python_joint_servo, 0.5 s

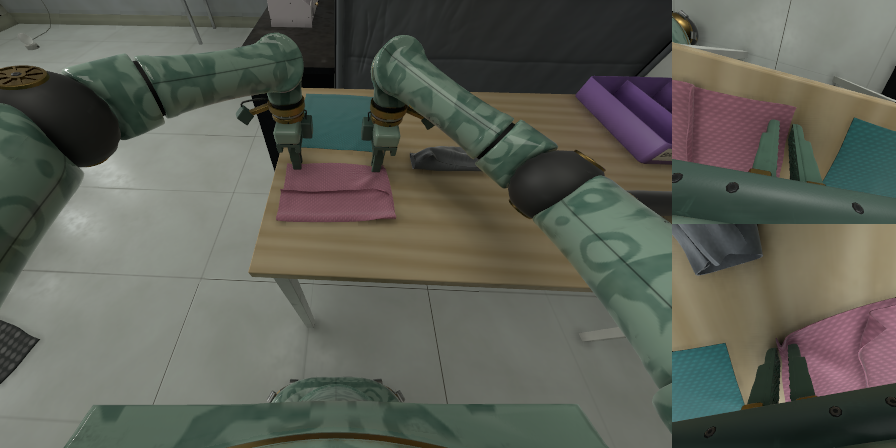R joints 89 13 -63 67 110 -128 4, 641 -98 14, 0 1 -100, -100 3 0, 11. L joints 108 14 -99 62 125 -99 -13, 651 94 13, 0 0 -100, 100 -2 0, 12. Torso joints 163. Base. Head 0 57. Camera 220 0 400, 54 0 -84, 0 -100 0
right.servo_j([1.548, 0.232, -1.091, 1.167, 1.915, -2.228, 0.064])
right.gripper.move(0.011)
left.servo_j([1.890, 0.238, -1.733, 1.086, 2.181, -1.721, -0.222])
left.gripper.move(0.012)
torso.move(0.163)
base.move(0.000, 0.000, 0.000)
head.move(-0.002, 0.999)

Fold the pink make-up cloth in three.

right.servo_j([1.541, 0.250, -1.098, 1.209, 1.927, -2.231, 0.089])
right.gripper.move(0.000)
left.servo_j([1.890, 0.255, -1.737, 1.127, 2.173, -1.712, -0.204])
left.gripper.move(0.000)
head.move(-0.005, 0.998)
